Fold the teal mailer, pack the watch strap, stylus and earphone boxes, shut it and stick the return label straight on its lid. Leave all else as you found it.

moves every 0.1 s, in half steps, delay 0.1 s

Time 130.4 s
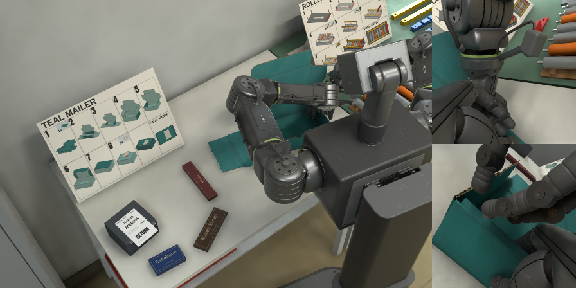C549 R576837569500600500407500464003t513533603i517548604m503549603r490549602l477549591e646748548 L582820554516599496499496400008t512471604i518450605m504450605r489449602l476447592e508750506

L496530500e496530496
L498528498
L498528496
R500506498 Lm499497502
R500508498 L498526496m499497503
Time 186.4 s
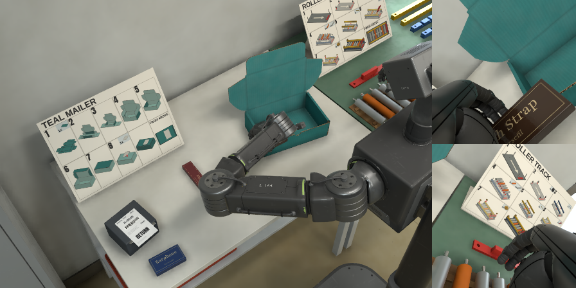C549 R633811581495598517474482595035t513516605i517563605m504563605r489564603l477565592e711750527 L526810519500600499547499412043t513489604i518433605m503433605r490434602l477437592e491760438

L561516634502510500500e561490632
L561516636502510500500
L559516636502510500500
L559516636502510500500
L553516630
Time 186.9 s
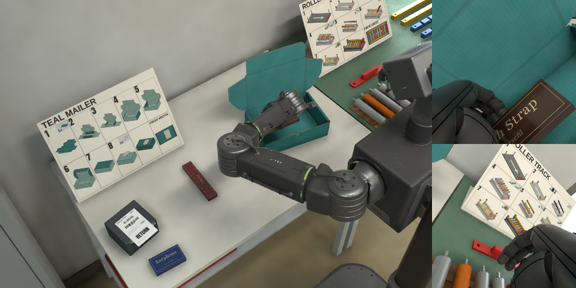C549 R633811581495598517474482595035t513516605i517563605m504563605r489564603l477565592e711750527 L538814545500600499541499409043t513489604i518433605m503433605r490434602l477437592e502757464

L540512595504506498500
L522506554
hold
hold
hold
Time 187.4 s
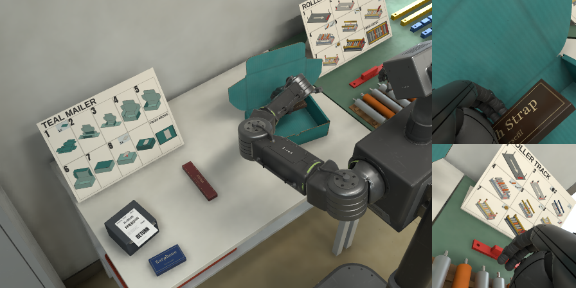C549 R634811581495598517474482595035t513516605i517563605m504563605r489564603l477565592e711750527 L546816563500600500537500407043t513489604i518433605m503433605r490434602l477437592e515760477

hold
R463500489498494498500t500505500i500497500m500498500r500496500l500497500
R423500481496486498500t500510500i500491500m500492500r500491500l500492500
R388500472494480496500t500512500i500488500m500489500r500487500l500488500
R372500469492476495500t500506500i500494500m500490500r500494500l500492500
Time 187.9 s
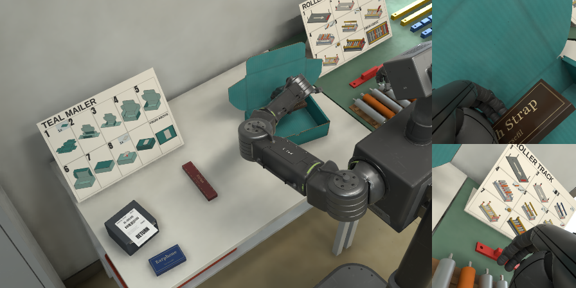C549 R630811580495599516471483594027t513520605i517560605m504561605r489560603l476562592e708750530 L546816563500600500537500407043t513489604i518433605m503433605r490434602l477437592e515760477

R370502467492474495500t500505500i500495500m500495500r500495499l501494500
R370504467492474495500t500504499m499500500e388478593 Le502498502
R370508465492472495500t501513496i500492498m500498499e382478586
R370510467490470495500t500500499i500499500m500498500r500499500e377480576
R370514467490466495500e377482564 Le504506502
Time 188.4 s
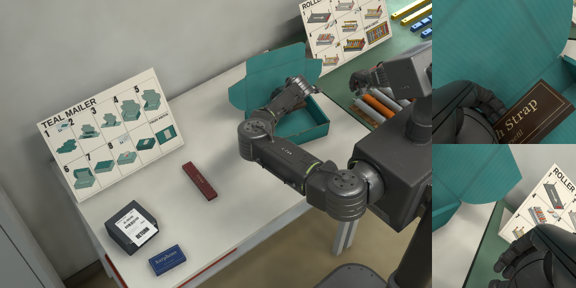C549 R602812574497599510454490588003t513534603i517548605m503551605r489551602l477552592e684745552 L545816563500600500537500407043t513489604i518433605m503433605r490434602l477437592e515760477

R372518467488462495500t499494502e378486552
R380524468488460493500
R394528471488460495500
R425536479492470495500
R457540487 Li500509499m501506499r499503500
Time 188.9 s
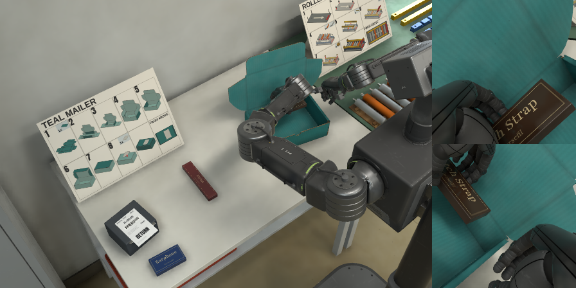C549 R579817568500600502433499575009t512528605i517550606m503550605r489551602l477552592e663744560 L545816563500600500537500407043t513489604i518433605m503433605r490434602l477437592e515760476

R482540493498492500500
R496536496
R500532498
R500530498
R500532498
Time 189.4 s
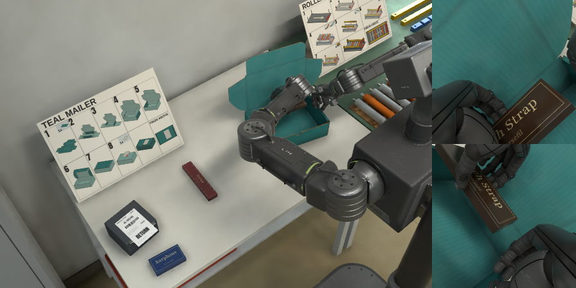C549 R576823567500600500429500571008t512529604i517550606m503550605r489551602l477552592e660746561 L546816563500600500537500407043t513488604i518433605m504433605r489434603l477437592e515760476

Rt501499500
R502530502t502498501
Rt503498501m500501501
hold
Rt504498502m500502501
hold
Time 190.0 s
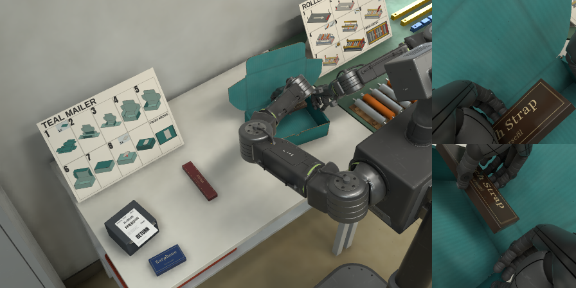C549 R575823566500600500429500571007t510529604i517550606m503549605r489551602l477552592e659747561 L546816562500600501537500407043t513488604i518433605m504433605r489434603l477437592e515761477

Rt505498502
R504522504m500502501
R502492504t506497501e506490500
R508456505502500502500t506494501i500502500m500505501r500502500l500503500e520472495 Le500500500
R536432506507494509500t505487501i500508500m500511501r500508500l500507500
R574416507513488515500t500485500i500513500m500514500r500510500l500512500
R610428505517484517500t497491500m500509500r500510500
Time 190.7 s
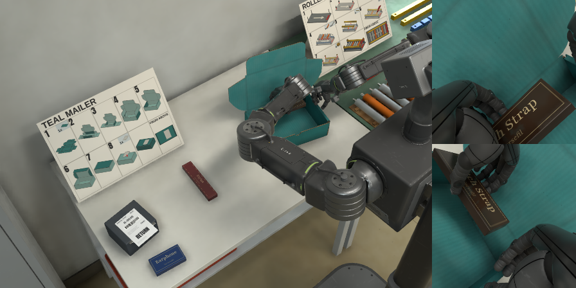C549 R579816569498600502428497569027t516519605i517557606m503560606r489557602l477559592e667743559 L545817564500600500537500407043t513488604i518433605m504433605r489434603l477437592e515761476

R630448509515484517500t497496499m500504499l500506500
R637468513513486515500
R631480517511488513500
R595488512t499500500r500501500
R556494506 Lm500506499r501504499
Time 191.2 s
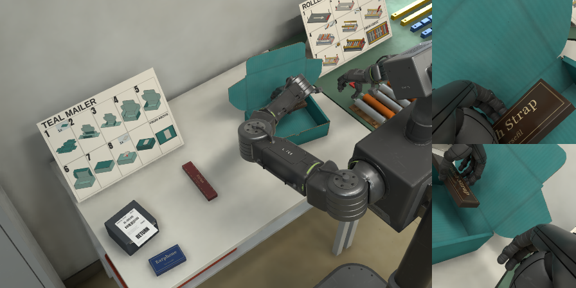C549 R601809571488599510423484562036t513515604i517563606m503564605r489563602l477565592e694746546 L546816563500600500537500407043t513488604i518433605m504433605r489434603l477437592e515760476

hold
hold
hold
hold
R502498496
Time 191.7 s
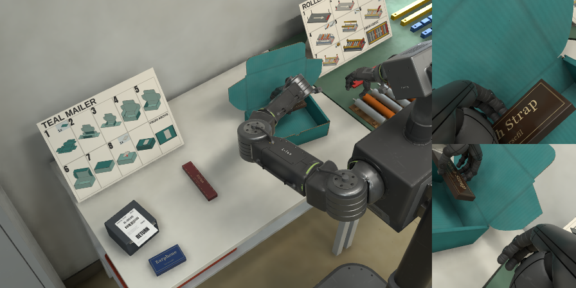C549 R606809572487599511422483561036t513515604i517563606m503564605r489564602l477565592e701748539 L545816563500600500537500407043t513489604i518433605m503433605r489434602l477437592e515761476

hold
L500520502502500502500t501471493i500515498m500509498r500505499
L499556508506500502500t503460486i500521495m500512497r500506499
L501594512508500505500t503459485i499522495m500513497
L501616514510500505500i499523495m500514497l500502500
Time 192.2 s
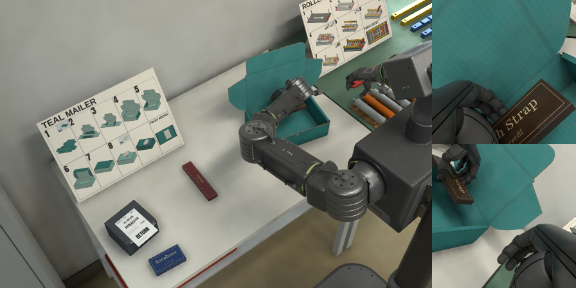C549 R606808572487599511422483561036t513515604i517563606m503564605r489564602l477565592e701748539 L545820564499600501537502407041t513488604i518434605m503434605r489434602l477437592e515762477

L501610512510500505500t502462487i499521495m501513497e538560507
L502586506t501466490i500519496m501512497
L500558500t500472492i500516497m501510497r501505499
L500540498t499477495i500513498m500508498r501504500
L500528496t500488498i500506499m500504499r500502500
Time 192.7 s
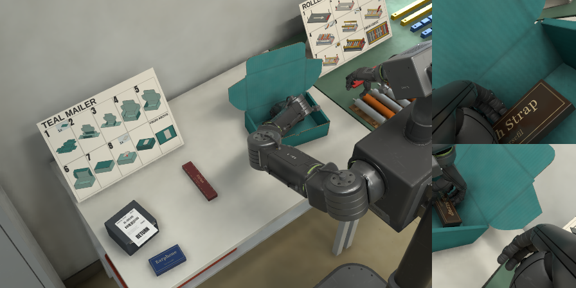C549 R606809572487599511422483561036t513515604i517563606m503564605r489564602l477565592e701748539 L546839566497600506537506407042t513488604i518434605m503434605r489434602l477439592e522773477

Lt500499500i499500500m500500501r499500500
Lt501500500i500499500m500499500r500499500l500499500
Lt500501500i500498500m500498500r500498500l500498500
Li500498500m500498500r500498500l500497500
Lt500501500i500497500m500497500r500497500l500496500
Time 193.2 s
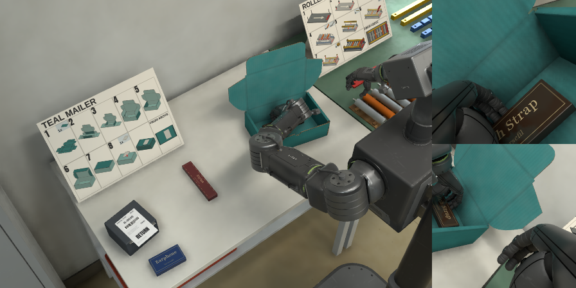C549 R606809572487599511422483561036t513515604i517563606m503564605r489564602l477565592e701748539 L546841566497600506537507407047t513491605i518431605m503432606r489432602l477438592e522774477

Lt500508500i500493500m500493500r500493500l500491500
Lt499505500i500495500m500495500l500492500
Lt499502500i500498500m500498500r501498500l500494500
Li500502500m500501500l500497500
Ll500498499
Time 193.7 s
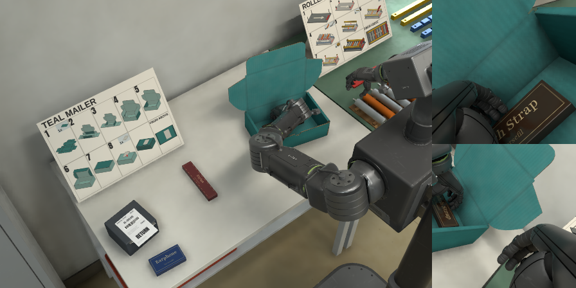C549 R606809572487599511422483561036t513515604i517563606m503564605r489564602l477565592e701748539 L546841566497600506537507407057t513496605i518426605m503426606r489426602l477427592e522774477

Lt500499500
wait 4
L498498496
hold
hold
hold
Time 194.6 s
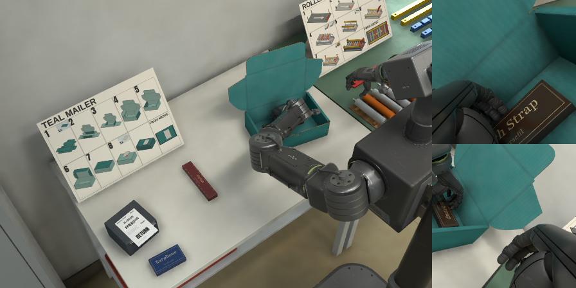C549 R606809572487599511422483561036t513515604i517563606m503564605r489564602l477565592e701748539 L545841566497600506537507407055t513495605i518427606m503427606r490427602l477429593e522774477

L500464494
L503428490
L503396486e466446498
L503386484500498500500t500503500i500496500m500497500r500496500l499494498e466440498
L496396474500484500500e470446496
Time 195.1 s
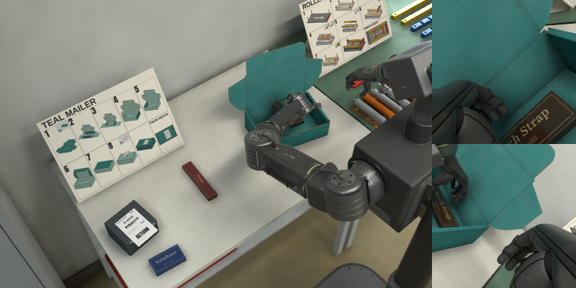C549 R606809572487599511422483561036t513515604i517563606m503564605r489564602l477565592e701748539 L546831565497600506537507407055t513495605i518427606m503427606r490427602l477429593e519771477

L487408461498470498500t500503500l499494498e472456492
L470424446496456496500e469458486
L452434435494450496500e463444482
L435444426492448493500l500497499e457424477
L421450417490448493500e454406471
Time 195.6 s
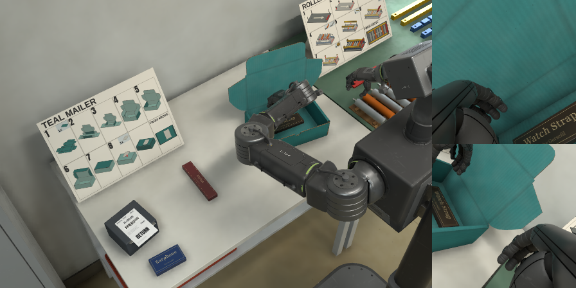C549 R606809572487599510422483561036t513515604i517563606m503564605r489564602l477565592e701748539 L540814556498600504559504420061t512498605i518424606m503424606r490423602l477424591e511758473

L408458412489448491500m500499500e449398458
L398462405489448489500e451392447
L390468402489448487500e456390439
L386472400491448487500e462396435
L382478402491448487500e467406430
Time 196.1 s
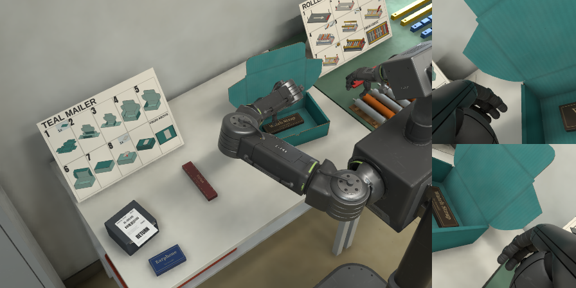C549 R606809572487599510422483561036t513515604i517563606m503564605r489564602l477565592e701748539 L524808540504600499581496441062t512498605i518423606m503423606r490423602l477422591e503742466

L380482402491446485500e467432426
L380486404493446485500e465460422
L382492406493446485500e463484417
L384498410495448488500e471486426
L387504416497448490500e478486436
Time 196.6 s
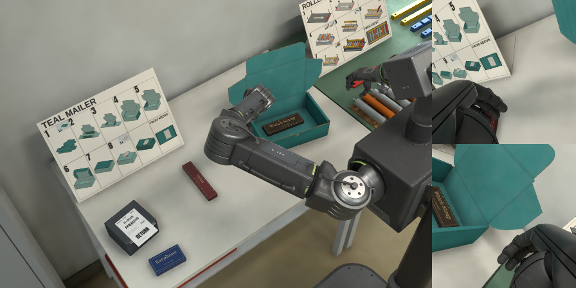C549 R606809572487599510422483561036t513515604i517563606m503564605r489564602l477565592e701748539 L501805523514599498595486472062t512498605i518423606m503423606r490423602l477422591e496730451

L395510423496448494500e483492449
L402514429498446496500e487502461
L412522438498446500500
L421530447498448504500
L431538457497448508500
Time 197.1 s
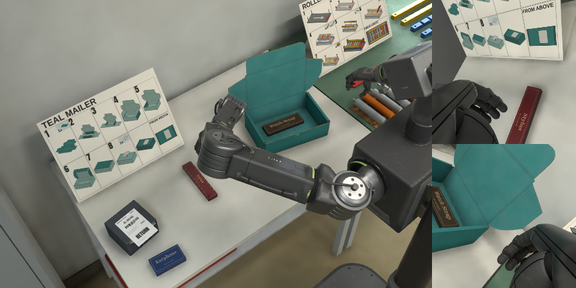C549 R606809572487599511422483561036t513515604i517563606m503564605r489564602l477565592e701748539 L482807509518598503598481507062t512498605i518423606m503423606r490423602l477422591e492729440

L440546468495448512500
L451554479493450516500
L463562487491452519500
L474572498491452521500e525542580
L482574505489456521500e534544592
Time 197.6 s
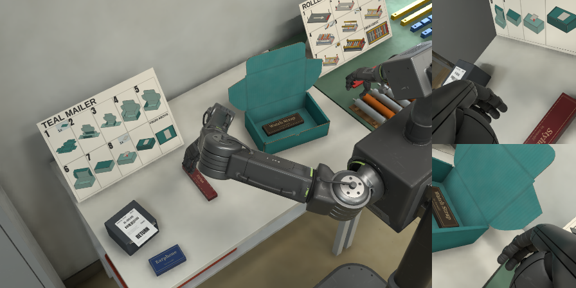C549 R606809572487599511422483561036t513515604i517563606m503564605r489564602l477565592e701748539 L471817504509600503591490540062t512498605i518423606m503423606r490423602l477422591e492735444

L489556507491468517500e531534574
L496532506e521522545
Le511510521
hold
hold
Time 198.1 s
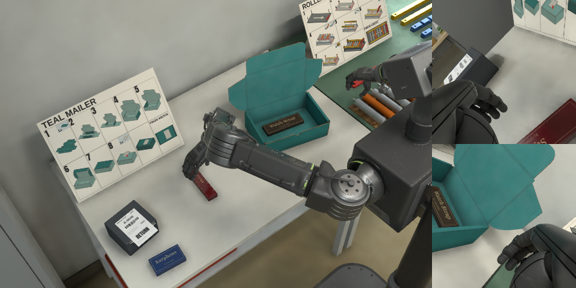C549 R606809572487599511422483561036t513515604i517563606m503564605r489564602l477565592e701748539 L469826505500600499583500555062t512498605i518423606m503423606r490423602l477422591e496741455

hold
hold
hold
L500538500502500500500r500503500l500503501
L502574502t500494500i500502500m500501499
L502594502t500498500i500501500m500502500r500501500l500501500e518564531
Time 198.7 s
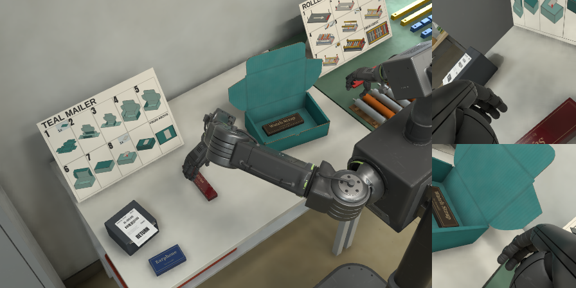C549 R606809572487599511422483561036t513515604i517563606m503564605r489564602l477565592e701748539 L469829506500600500583500555062t512498605i518424606m503423606r490425602l477424591e496741456

L500586502t500497500i500502500m500501500r500501500l500501500
L500558500t500490500i500506500m500504500l500499500
Lt500499500i500501500m500501500
L502510496t500502500m500501500
Lt500499500i500502500m500503500r500502500l500504501
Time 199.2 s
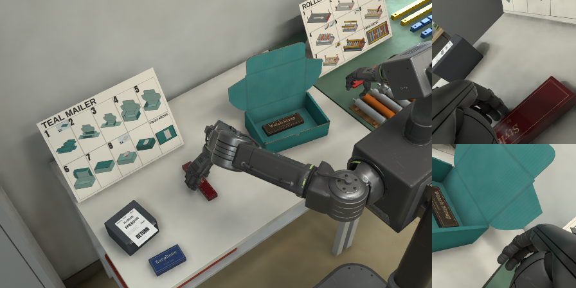C549 R606809572487599511422483561036t513515604i517563606m503564605r489564602l477565592e701748539 L469842506500600500583500555053t512492605i518427606m503426605r490426602l477423591e499751460

Lt500491500i500509500m500509500r500508500l500510501
Lt500490500i500511500m500512500r500512500l500512500
Lt500490500i500511500m500512500r500512500l500510499
Lt500499500i500502500m500501500r500507500
Lt501492498i500503499m500501499r500505500l500504500
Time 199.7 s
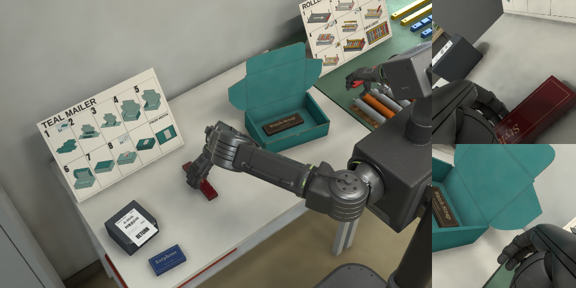C549 R606809572487599511422483561036t513515604i517563606m503564605r489564602l477565592e701748539 L469842506500600500583500555034t513484605i518438606m503438606r490439603l477438591e499751460

Lt501484496i500506498m500502498r500502499
Lt501482495i500509498m500504498r500504499
Lt500484496m500504499
Lt500484496i499511498m500506499l500501500
hold
